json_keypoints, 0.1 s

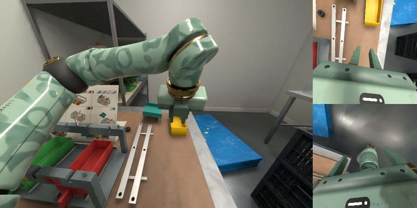R 453 -331 232, 0 0 -100, -50 -87 0, 110. L 525 98 211, 40 11 -91, 27 -96 0, 26. Base. Head 25 25. Camera 239 39 397, 82 38 -42, 42 -91 0
{"right": {"points": [452.9, -331.8, 351.7, 485.5, -275.0, 231.9, 420.5, -387.6, 231.4]}, "left": {"points": [477.0, 85.3, 320.0, 530.9, 76.0, 210.8, 518.5, 120.3, 210.6]}, "base": [0.0, 0.0, 0.000], "head": [0.439, 0.438]}

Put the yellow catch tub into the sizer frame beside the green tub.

{"right": {"points": [453.2, -331.9, 351.5, 485.7, -275.2, 231.7, 420.7, -387.7, 231.2]}, "left": {"points": [477.1, 85.2, 319.9, 531.0, 75.9, 210.6, 518.6, 120.2, 210.5]}, "base": [19.1, -12.3, -0.003]}
